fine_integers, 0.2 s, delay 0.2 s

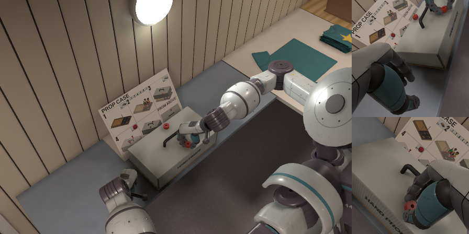R 618 140 934, -1 2 -100, 95 31 -1, 18, tips 20 39 153, 31 75 155, 5 79 154. L 591 493 969, 1 0 -100, -71 70 -1, 34, tips 21 -31 154, 30 -85 155, 6 -86 155. Base. Camera -3 802 2230, 46 -44 -77, -68 -73 0
61833,13977,93435,-18373,-25176,-179,1785,2028,3876,15294,3108,7520,15458,520,7882,15418,59085,49260,96921,-12082,28925,-51,3397,2131,-3111,15369,2984,-8529,15457,603,-8565,15462,0,0,0

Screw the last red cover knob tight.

62054,14088,93451,-26721,-16177,-80,326,2346,6074,14598,2982,6082,14958,584,7058,15122,59056,49266,96924,-12082,28921,-64,3385,2142,-3112,15367,2983,-8529,15454,604,-8510,15457,-6,-3,-3
